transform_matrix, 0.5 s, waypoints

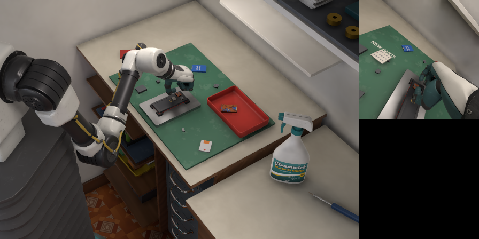R 481 -335 941, 0 0 -100, 81 -59 0, 9, tips 17 30 106, 18 64 108, 6 43 75, -10 40 66, -21 39 60. Base. Camera -716 -800 2172, 64 25 -73, 35 -94 -1
matrix: 0.591 0.807 0.001 0.481 0.807 -0.591 0.004 -0.335 0.004 -0.002 -1.000 0.941; gripper: 0.009; thumb: 0.017 0.030 0.106; index: 0.018 0.064 0.108; middle: 0.006 0.043 0.075; ring: -0.010 0.040 0.066; little: -0.021 0.039 0.060
base: 0.000 0.000 0.000

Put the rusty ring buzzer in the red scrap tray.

matrix: 0.590 0.808 0.000 0.481 0.808 -0.590 0.005 -0.335 0.004 -0.003 -1.000 0.922; gripper: 0.008; thumb: 0.017 0.030 0.107
